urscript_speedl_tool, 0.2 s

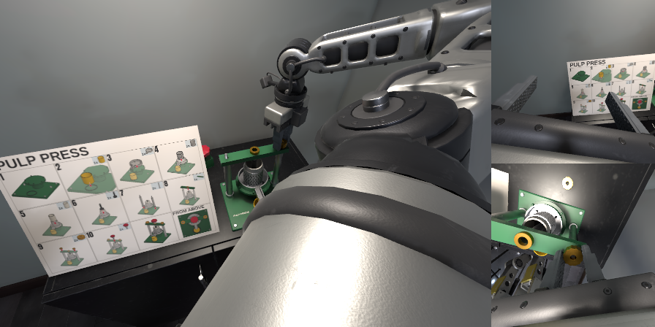R 96 357 413, 0 100 0, 69 0 72, 29. L -404 132 3, -25 39 88, 94 30 14, 110. Base. Head -57 47. Camera 555, 0 73 68, 100 0 0

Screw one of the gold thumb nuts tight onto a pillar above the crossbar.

speedl(in_tool([0.001, -0.002, 0.001, 0.00, 0.00, 1.94]), a=5) # right
rq_move(203) # right
speedl(in_tool([0.000, 0.000, 0.000, 0.00, 0.00, 0.00]), a=5) # left
rq_move(0) # left
set_base([0.000, 0.000, 0.00])
set_head([0.00, 0.00])
